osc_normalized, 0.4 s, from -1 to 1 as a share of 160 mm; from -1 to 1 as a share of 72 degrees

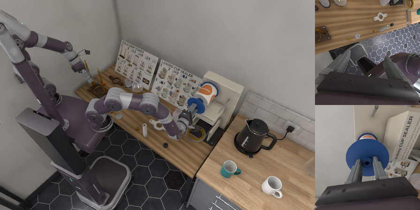R 408 -622 345, 99 -15 0, -4 -25 -97, 33. L 279 45 438, 6 -43 -90, -62 -73 30, 94. Base. Camera -413 -777 1352, 57 28 -77, 44 -90 -1

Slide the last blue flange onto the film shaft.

[0.012, -0.005, 0.000, 0.000, 0.000, 0.000, 0.58, -0.003, -0.002, 0.001, 0.000, 0.000, 0.000, -1.00, 0.000, 0.000, 0.000]
